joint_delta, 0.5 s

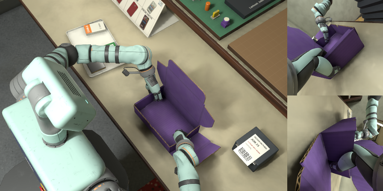R joints 30 44 -49 112 48 -46 -27, 457 -88 17, 65 1 -76, 2 100 3, 0, tips 10 32 104, 17 41 105, 5 42 104. L joints 42 44 -41 89 111 -79 -33, 459 136 24, 0 -5 -100, -1 100 -5, 3, tips 13 -34 102, 13 -49 104, 3 -50 104. Torso joints 295. Base. Camera -35 -470 1312, 31 42 -85, 81 -59 0

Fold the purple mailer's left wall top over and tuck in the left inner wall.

R498496495485494512489504t500496500i500504500m501503500 L503498499497499499501497t504478489i503517492m501508497 B500500500
